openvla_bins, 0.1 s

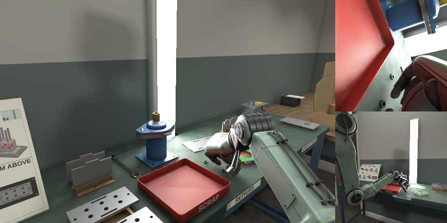R 192 183 721, 37 70 61, -66 -26 70, 11, tips 22 35 129, 23 78 131, 8 52 89, -14 48 79. Base. Camera 396, 0 -96 -28

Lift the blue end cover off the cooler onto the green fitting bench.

128 124 127 121 126 135 24 128 128 128 128 128 128 128 128 128 128 128 128 128 128 128
